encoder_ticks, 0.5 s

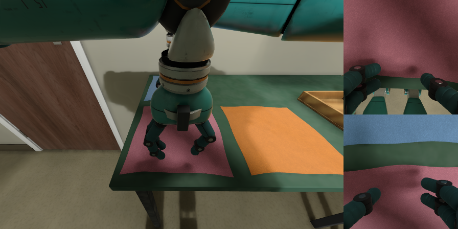R joints 73 14 -50 56 -123 93 -41, 541 -17 58, 0 0 -100, -2 -100 0, 53, tips 0 -35 145, 12 35 147, -12 34 147. L joints 71 25 -72 105 -112 93 1, 339 -13 56, 0 1 -100, -1 -100 -1, 52, tips 0 35 146, 12 -34 146, -12 -34 147. Torso joints 486. Base. Head 0 40. Camera 193 0 273, 76 0 -64, 0 -100 0
2879,2204,1476,2681,651,3110,1581,53,0,-35,145,12,35,147,-12,34,147,2859,2336,1233,3248,772,3102,2058,52,0,35,146,12,-34,146,-12,-34,147,486,0,0,2048,2049,2504

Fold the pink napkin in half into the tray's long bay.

2865,2180,1456,2620,640,3062,1566,53,0,-36,146,12,35,147,-12,34,147,2835,2325,1199,3213,737,3067,2029,52,0,35,146,12,-34,146,-12,-35,147,486,0,0,2048,2048,2504
